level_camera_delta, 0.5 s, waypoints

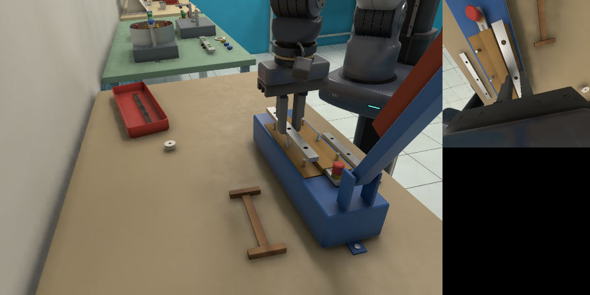R 112 280 505, 0 100 0, -98 0 -22, 17. Base. Camera 399, -3 54 84, 100 5 0

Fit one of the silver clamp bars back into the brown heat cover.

R499512500500500500483 B500500500
